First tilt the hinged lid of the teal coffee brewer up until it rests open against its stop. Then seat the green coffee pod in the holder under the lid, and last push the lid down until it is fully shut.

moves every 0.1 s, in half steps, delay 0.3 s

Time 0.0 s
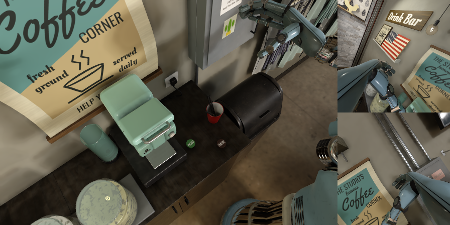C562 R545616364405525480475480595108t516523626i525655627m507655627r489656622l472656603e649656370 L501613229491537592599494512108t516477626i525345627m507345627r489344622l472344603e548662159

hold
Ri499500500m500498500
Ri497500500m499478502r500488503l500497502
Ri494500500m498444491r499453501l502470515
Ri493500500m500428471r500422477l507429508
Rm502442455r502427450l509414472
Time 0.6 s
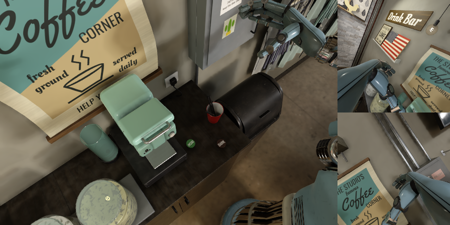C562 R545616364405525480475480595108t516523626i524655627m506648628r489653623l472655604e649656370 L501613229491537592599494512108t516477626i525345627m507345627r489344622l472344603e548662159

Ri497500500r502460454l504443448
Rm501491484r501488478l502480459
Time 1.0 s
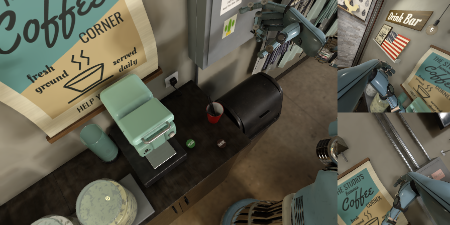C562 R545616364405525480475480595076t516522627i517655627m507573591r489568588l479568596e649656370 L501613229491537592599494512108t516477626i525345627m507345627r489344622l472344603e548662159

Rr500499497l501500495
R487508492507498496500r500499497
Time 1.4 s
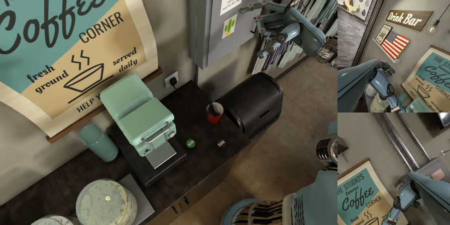C562 R545616364405525480475480595073t516523626i516655627m507569582r490563574l479561564e649656370 L501613229491537592599494512108t516477626i525345627m507345627r489344622l472344603e548662159

R437542464528494482500
R432546462531494479500
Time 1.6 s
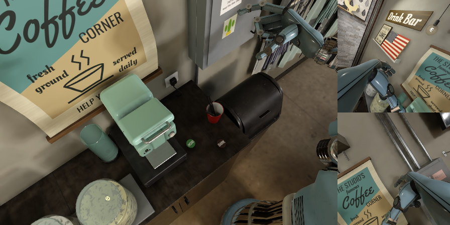C562 R543618363406528480474477594073t516523626i516655627m507569582r490563573l479561563e648656370 L501613229491537592599494512108t516477626i525345627m507345627r489344622l472344603e548662159

R434546459532492481500
R431546458532492483500
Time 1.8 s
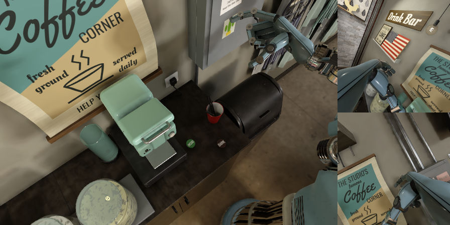C562 R535623359409537482470469590073t516523626i516655627m507569582r490563572l479561563e641655373 L501613229491537592599494512108t516477626i525345627m507345627r489344622l472344603e548662159

R430550456532492483500
R427554453533492487500
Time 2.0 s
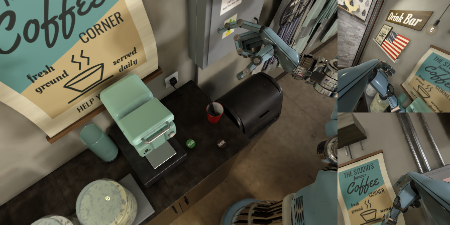C562 R528629355412546485464461585073t516523626i516655627m507569582r490563572l479561563e631655376 L501613229491537592599494513108t516477626i525345627m507345627r489344622l472344603e548662159

R426556449535490490500
R425558447535488497500e412532502
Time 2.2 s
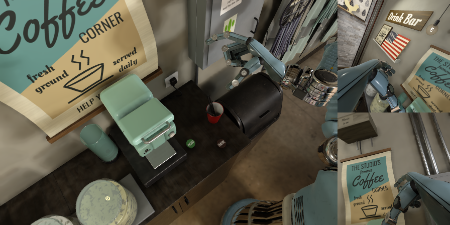C562 R523633351415551487461455580073t516523626i516655627m507569582r490563572l479561563e625656378 L501613229491537592599494513108t516477626i525345627m507345627r489344622l472344603e548662159

R427562446536488501500
R431562445535486505500
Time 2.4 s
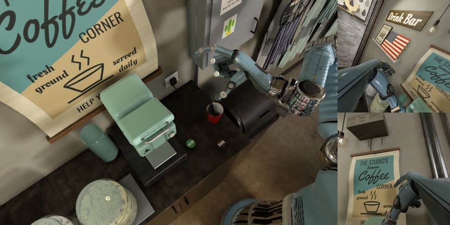C562 R514639346418557492456447572073t516523626i516655627m507569582r490563572l479561563e612660380 L501613229491537592599494513108t516477626i525345627m507345627r489344622l472344603e548662159

R432562447532484508500
R432560447531484511500
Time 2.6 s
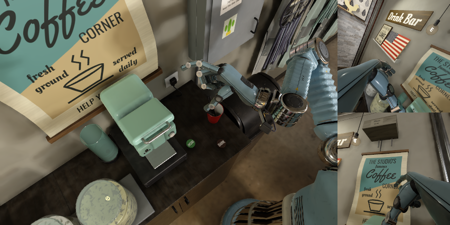C562 R504647339419559498452436559073t516523626i516655627m507569582r490563572l479561563e597666381 L501613229491537592599494512108t516477626i525345627m507345627r489344622l472344603e548662159

R434558448531484511500
R445550455527486510500e460544488
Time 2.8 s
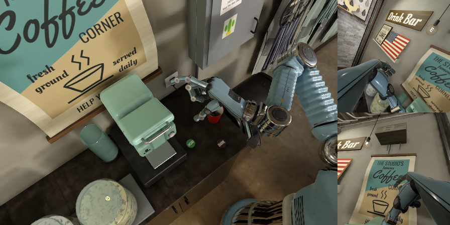C562 R497654333418557500450428548073t516523626i516655627m507569582r490563572l479561563e590672380 L501613229491537592599494512108t516477626i525345627m507345627r489344622l472344603e548662159

R459540467520488508500
R477522482512492504500
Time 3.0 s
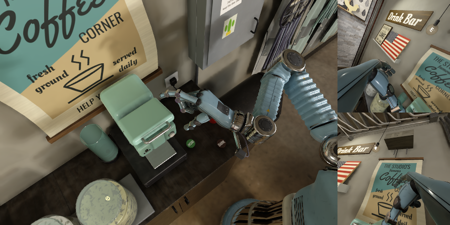C562 R491659329416554502451422539073t516523626i516655627m507569582r490563572l479561563e586675379 L501613229491537592599494512108t516477626i525345627m507345627r489344622l472344603e548662159

hold
R501500502
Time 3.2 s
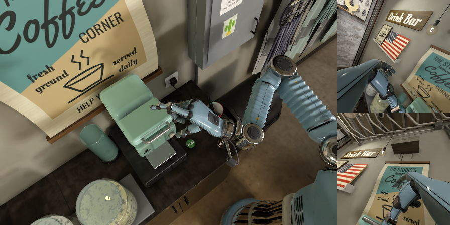C562 R485664324414551503452417529073t516523626i516655627m507569582r490563572l479561563e582680378 L500613229491537592599493512108t516477626i525345627m507345627r489344622l472344603e548662159

hold
hold
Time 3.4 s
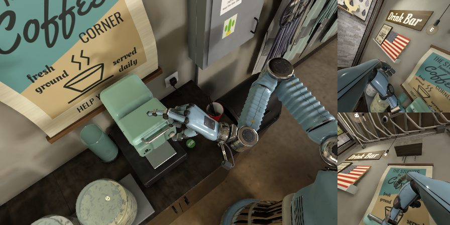C562 R483666323413550503452416525073t516523626i516655627m507569582r490563572l479561563e580683377 L500613229491537592599493512108t516477626i525345627m507345627r489344622l472344603e548662159

R483508499
R460518501
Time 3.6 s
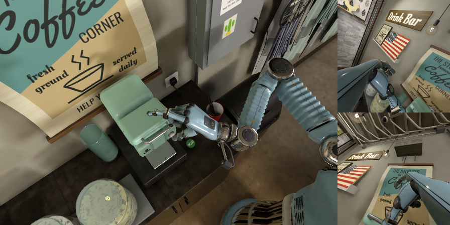C562 R483666323413550503452416525073t516523626i516655627m507569582r490563572l479561563e580683377 L501613229491537592599494512108t516477626i525345627m507345627r489344622l472344603e548662159

R441522505
R430516511497500499500e470512485
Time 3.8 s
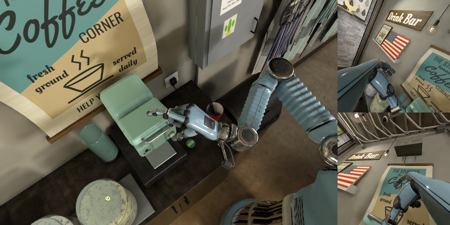C562 R483666323413550503452416525073t516523626i516655627m507569582r490563572l479561563e580683377 L501613229491537592599494512108t516477626i525345627m507345627r489344622l472344603e548662159

R440480522496500495500
R458436533495500491500
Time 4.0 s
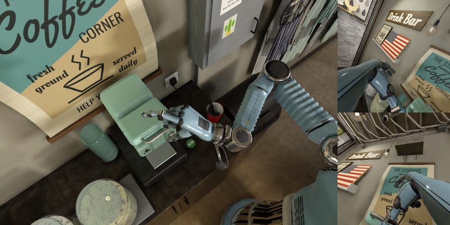C562 R475669323413550503452416525073t516523626i516655627m507569582r490563572l479561563e576686375 L501613229491537592599494512108t516477626i525345627m507345627r489344622l472344603e548662159

R465414548494500487500
R462416555492500488500
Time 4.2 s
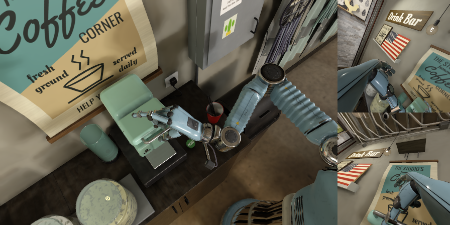C562 R468669325414552502450417526073t517522626i516655627m507569582r490563572l479561563e573685374 L500613229491537592599493513108t516477626i525345627m507345627r489344622l472344603e548662159

R454426564492500488500e502446493
R449436568493500485500
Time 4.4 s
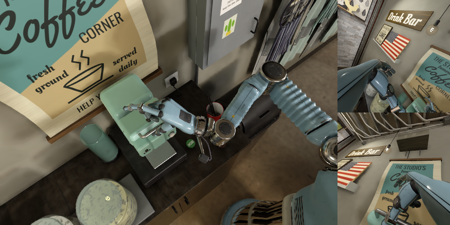C562 R465662328416555501448419527073t517522626i516655627m507569582r490563572l479561563e573683374 L501613228491537592599494513108t516477626i525345627m507345627r489344622l472344603e548662159

R456450563494500487500
R463466553495500491500t498501500
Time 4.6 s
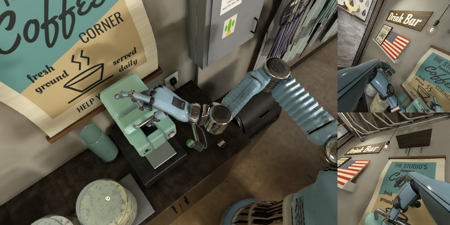C562 R459652335420560499442424530073t517522626i516655627m507569582r490563572l479561563e574674373 L501613229491537592599494512108t516477626i525345627m507345627r489344622l472344603e548662159

R469476546496500495500
R475480540496500495500
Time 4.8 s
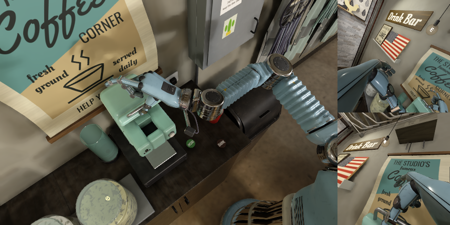C562 R455648341423564497439427531073t517522626i516655627m507569582r490563572l479561563e573671372 L501613229491537592599494512108t516477626i525345627m507345627r489344622l472344603e548662159

R486488526
R496492512
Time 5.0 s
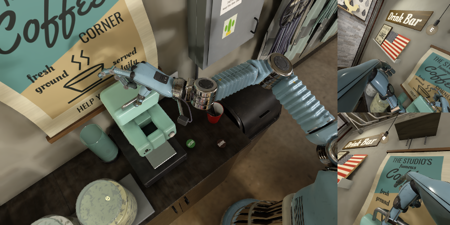C562 R450645347425567496436431533073t516523626i516655627m507569582r490563572l479561563e572668370 L501613229491537592599494512108t516477626i525345627m507345627r489344622l472344603e548662159

Rt499500500
hold
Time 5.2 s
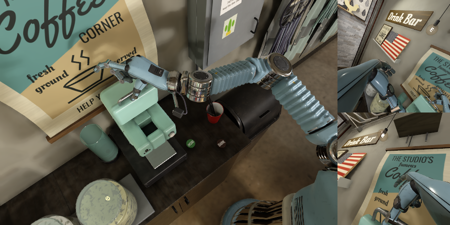C562 R449644349427568495435432533073t516523626i516655627m507569582r490563572l479561563e571667370 L501613229491537592599494512108t516477626i525345627m507345627r489344622l472344603e548662159

R500496506i500496500
R511494490t500501500i500488500
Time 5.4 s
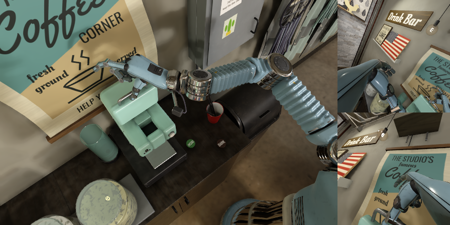C562 R449644349427568495435432533073t516523626i516655627m507569582r490563572l479561563e571667370 L501613228491537593599494512108t516477626i525345627m507345627r489344622l472344603e548662159

R526494470i500488500
R547502444498498501500i500488500
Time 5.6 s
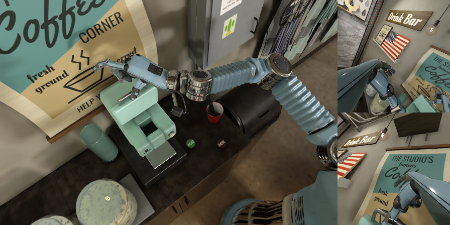C562 R449644349427568495435432534073t516522626i516655627m507569582r490563572l479561563e571667370 L501613228491537592599494512108t516477626i525345627m507345627r489344622l472344603e548662159

R563512430497494499500t500503501i500498501e523494513
R571530436495490497500t500511501i500491502m500500497r500500497l501500498e537498521
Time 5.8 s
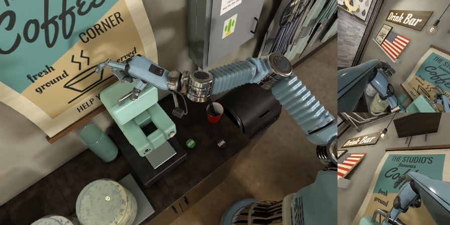C562 R450643348426567495435432534068t516523626i516647627m507569582r490563572l479561563e571667370 L500613229491537592599493512108t516477626i525345627m507345627r489344622l472344603e548662159

R570552451490486495500t500506501i500496500m501500500r500500499l501500500e547510528
R567572467485482494500t500505502i500497499m500500501e557518532
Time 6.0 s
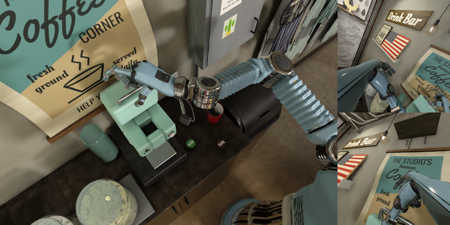C562 R457644339426567493435432533064t516524627i516640628m507569582r490563572l479561563e574667372 L500613229491537592599493512108t516477626i525345627m507345627r489344622l472344603e548662159

R566580476485480494500t500510500
R564580478485480494500t500511502i501491501m500500499r500500498l500500499
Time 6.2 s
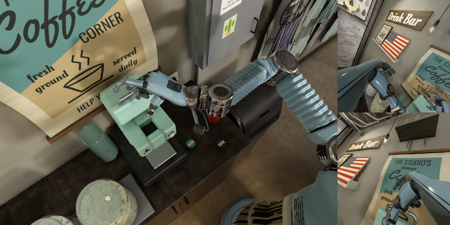C562 R463648334427567490434433533056t516530627i516637629m507569580r491563571l480561561e576667373 L501613228491537593599494512108t516477626i525345627m507345627r489344622l472344603e548662159

R565582474485480492500t500499499i500500499m500501500r500501500l500500501
R565584474483480493500t500499498i500502499m500500501
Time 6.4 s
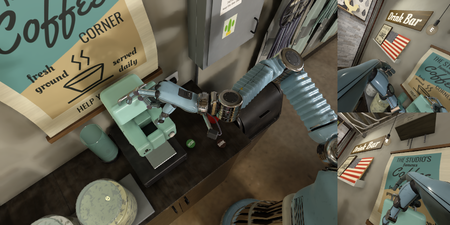C562 R470656330429567481431435532055t516531629i516636628m507569581r491563572l480561562e582669376 L501613229491537592599493512108t516477626i525345627m507345627r489344622l472344603e548662159

R562584477484482495500i500505499m500500501r500500501
R560586484485484494500i500502500
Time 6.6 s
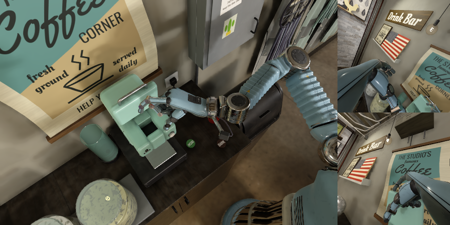C562 R479667327432567470426439530045t516539629i517631628m507569581r491563571l479561562e592673381 L501613229491537592599493512108t516477626i525345627m507345627r489344622l472344603e548662159

R559590488485488492500t500502500l501500500e555502507
R556594492484494491500t500504500
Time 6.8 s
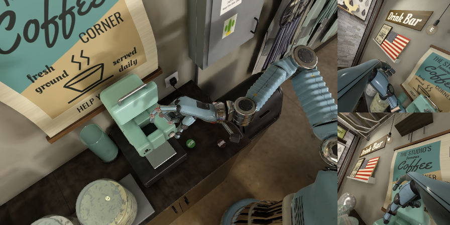C562 R486676324435566462424442529050t516536627i516636627m507569582r491563572l479561563e599675383 L501613229491537592599493512108t516477626i525345627m507345627r489344622l472344603e548662159

R552594497484498491500t500505500
R540580501487500492500t500503501i500494501m500500499r500500499
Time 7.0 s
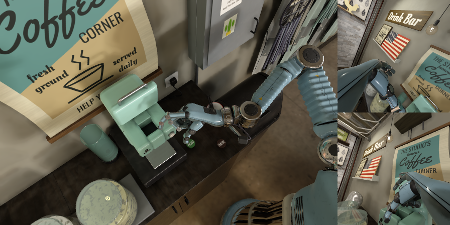C562 R493685323439565456421445528049t516537627i516636627m507569582r491563572l479561563e605675384 L501613229491537592599493512108t516477626i525345627m507345627r489344622l472344603e548662159

R529560505490502495500t500501500i500500501
R522550508492504494500i500501500
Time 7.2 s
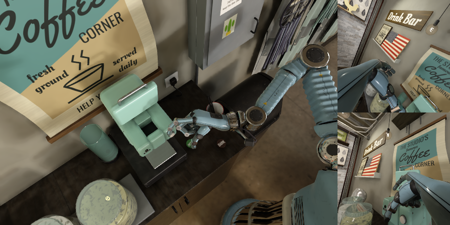C562 R497693322440565453420448530047t516539627i516636627m507569582r491563572l479561563e608676384 L501613229491537592599494512108t516477626i525345627m507345627r489344622l472344603e548662159

R519548506494504494500e514538504
R519552506494508494500t500501500e523588505 Le500500500
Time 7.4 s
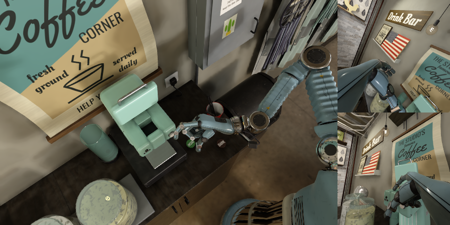C562 R501702323441563450419452534044t516541628i516633628m507569581r491563572l480561563e611679385 L501613229491537592599493512108t516477626i525345627m507345627r489344622l472344603e548662159

R521558512491510492500e537634498
R521560518491512492500e547652484
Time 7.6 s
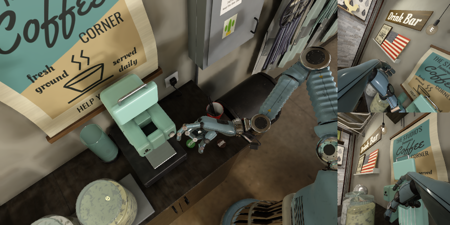C562 R503706323442563449419454536045t516541627i516635628m507569581r491563572l480561563e612679385 L501613229491537592599493512108t516477626i525345627m507345627r489344622l472344603e548662159

R522568527491518492500e545636472
R523582530488524489500e540606468
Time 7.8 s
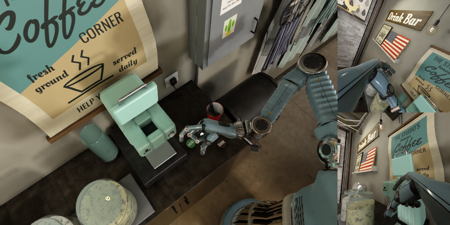C562 R505712324442563449419457539045t516541627i516636628m507569581r491563572l480561563e614688385 L501613229491537592599493512108t516477626i525345627m507345627r489344622l472344603e548662159

R522590533487528487500e532582468
R518590536489530487500e523570467
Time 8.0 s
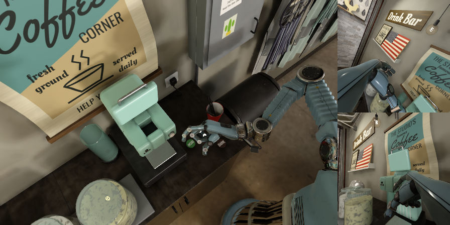C562 R508721327441563450420462547044t516542627i516636627m507569581r491563572l480561563e621711382 L501613229491537592599494512108t516477626i525345627m507345627r489344622l472344603e548662159

R515586539489532487500e514562468
R511582540489534487500e506558466
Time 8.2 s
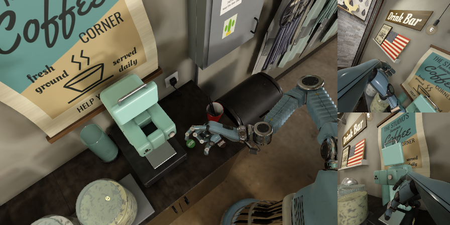C562 R510730331439564454424468557044t516542627i516636627m507569581r491563572l480561563e625720379 L501613229491537592599493512108t516477626i525345627m507345627r489344622l472344603e548662159

R509580539491534486500e499554466
R509580539490532484500e497550467
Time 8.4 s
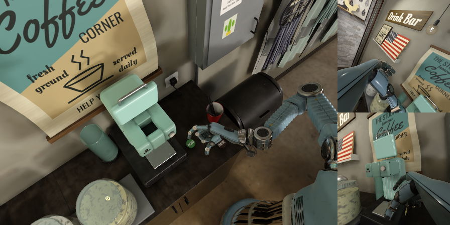C562 R512738334437565457428473564044t516542627i516636627m507569581r491563572l480561563e627724377 L501613229491537592599493512108t516477626i525345627m507345627r489344622l472344603e548662159

R509580539490532484500e497548465
R511580540491532486500e493542466
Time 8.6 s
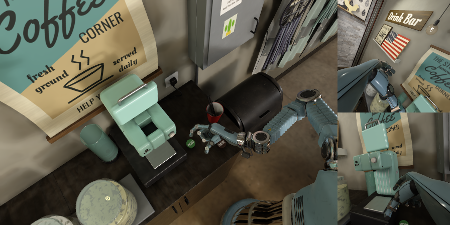C562 R513749340435567464438480576044t516542627i516636627m507569581r491563572l480561563e628733371 L501613229491537592599494512108t516477626i525345627m507345627r489344622l472344603e548662159

R510578541491534486500e491540467
R510580541489534487500e486540465
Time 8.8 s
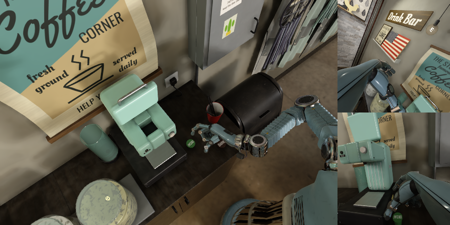C562 R514756344435569468444485582044t516542627i516636627m507569581r491563572l480561563e628736370 L501613229491537592599494512108t516477626i525345627m507345627r489344622l472344603e548662159

R508572537492530488500e485534469
R506558530494524489500e488524477
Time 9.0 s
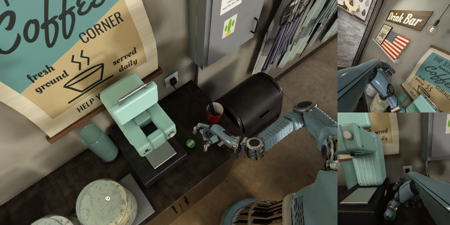C562 R515767350435571475457492590044t516542627i516636627m507569581r491563572l480561563e627743364 L501613229491537592599494512108t516477626i525345627m507345627r489344622l472344603e548662159

R504538520496516493500
R503518509
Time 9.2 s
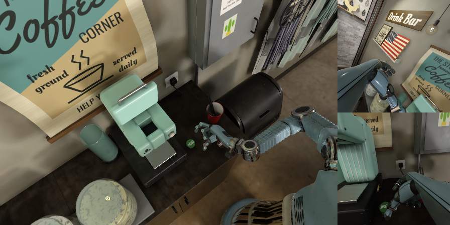C562 R516775354435574480467497595044t516542627i516636627m507569581r491563572l480561563e626746361 L501613229491537592599493512108t516477626i525345627m507345627r489344622l472344603e548662159

hold
hold
